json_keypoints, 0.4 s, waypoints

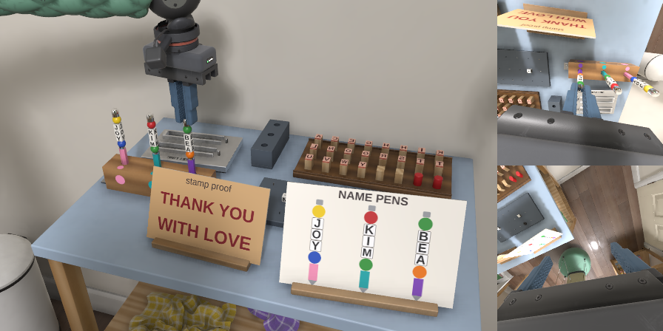R 717 -255 328, 0 0 -100, 0 -100 0, 110. L 743 317 169, 0 0 -100, -6 100 0, 11. Camera 154 -184 553, 71 46 -54, 52 -85 -3
{"right": {"points": [717.7, -255.1, 447.6, 717.5, -190.3, 327.5, 717.5, -320.3, 327.7]}, "left": {"points": [742.7, 317.1, 289.0, 741.6, 332.9, 169.1, 743.4, 301.7, 169.0]}}

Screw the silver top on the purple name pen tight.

{"right": {"points": [717.7, -255.1, 447.8, 717.4, -190.2, 327.7, 717.4, -320.2, 327.8]}, "left": {"points": [742.0, 316.8, 287.4, 748.9, 324.2, 167.4, 734.9, 310.0, 167.4]}}
